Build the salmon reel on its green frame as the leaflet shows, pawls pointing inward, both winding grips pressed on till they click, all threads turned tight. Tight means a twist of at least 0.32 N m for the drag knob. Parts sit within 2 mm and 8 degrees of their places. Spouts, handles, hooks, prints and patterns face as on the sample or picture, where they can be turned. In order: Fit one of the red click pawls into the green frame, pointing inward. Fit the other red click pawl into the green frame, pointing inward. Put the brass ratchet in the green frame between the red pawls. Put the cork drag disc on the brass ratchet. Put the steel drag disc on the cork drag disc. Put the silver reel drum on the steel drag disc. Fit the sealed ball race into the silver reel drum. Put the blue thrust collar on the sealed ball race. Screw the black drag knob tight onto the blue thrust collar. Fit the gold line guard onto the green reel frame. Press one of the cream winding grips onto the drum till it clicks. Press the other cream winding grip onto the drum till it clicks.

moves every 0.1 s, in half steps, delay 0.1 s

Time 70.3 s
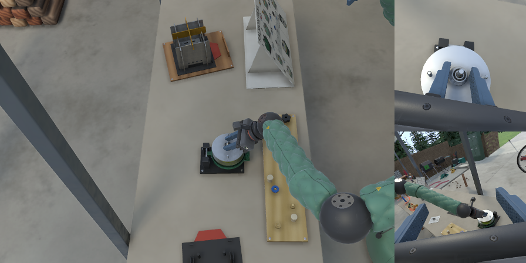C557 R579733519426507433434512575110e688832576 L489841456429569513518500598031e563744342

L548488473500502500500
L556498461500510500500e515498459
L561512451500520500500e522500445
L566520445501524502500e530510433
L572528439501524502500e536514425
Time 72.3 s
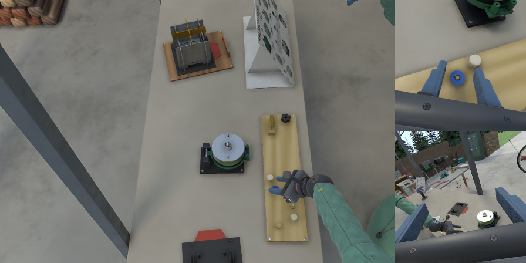C557 R579732519426507433434512575110e689832576 L531860421439568540555500583044e587750297

L503520503
L504520502
L504518499
L503512500
L503506500
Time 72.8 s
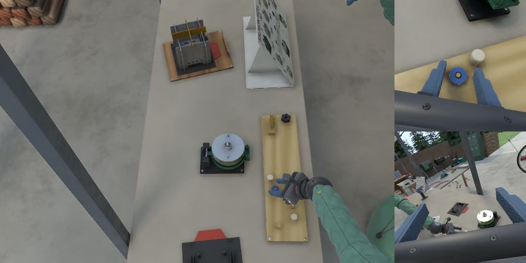C557 R579733519426507433434512575110e689832576 L531866421439568541555499583044e586753299

hold
hold
L503498500498500501480
hold
L503498500500500500500
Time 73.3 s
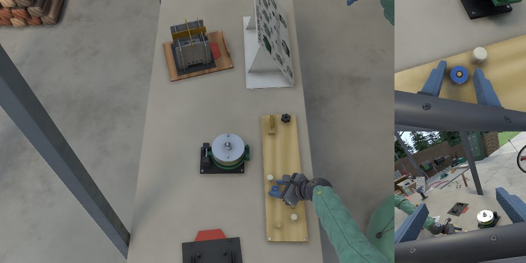C557 R579732519426507433434512575110e689832576 L531867421439568540555500583043e586754300

hold
L503494500
L501482502
L498466504500500500496
L489450515e485470513
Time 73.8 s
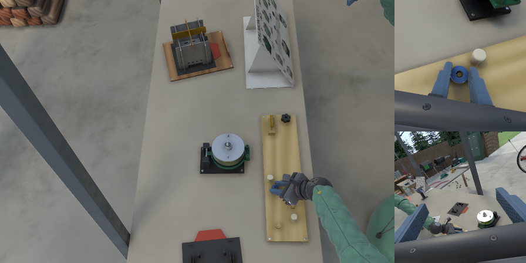C557 R579732519426507433434512575110e689832576 L531865421439568540555500583027e586754299

L475438526
L454434541500498500500
L439436554
L431442561498496501500
L428446563
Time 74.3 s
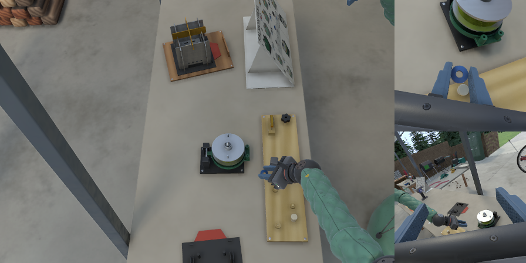C557 R579732519426507434434512575110e689832576 L519849431439568540554500584027e581745305

L428450563500496500500
L428448563e453468581
L429448565500496500500e454468586
L434454561e459474582
L439460554e467480575
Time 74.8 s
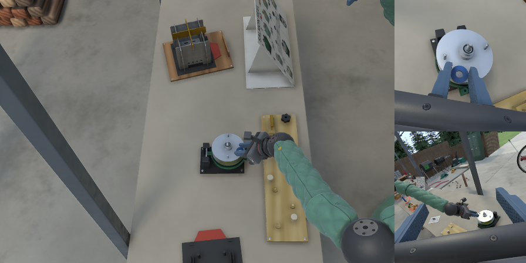C557 R579733519426507433434512575110e689831576 L498837449438569538551500586027e570736322

L451472544500498503500e473486564
L474496525
L494512508
L502512499
hold
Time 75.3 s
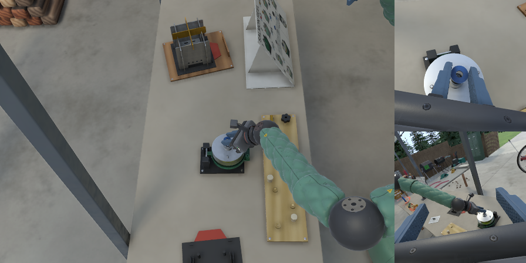C557 R579733519426507433434512575110e688831576 L489835457437568537551500586027e565733334

hold
hold
L504504502
L504510502
L503516500
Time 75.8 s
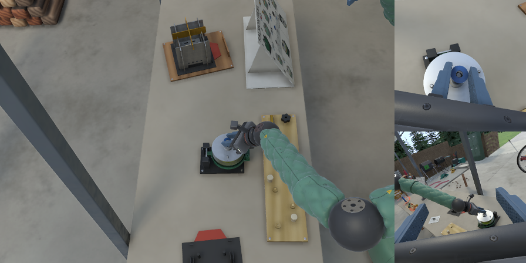C557 R579732519426507434434512575110e689831576 L489836457437568537550500586027e565734334

L503518500
L504518502
L504512502
L503504500
hold
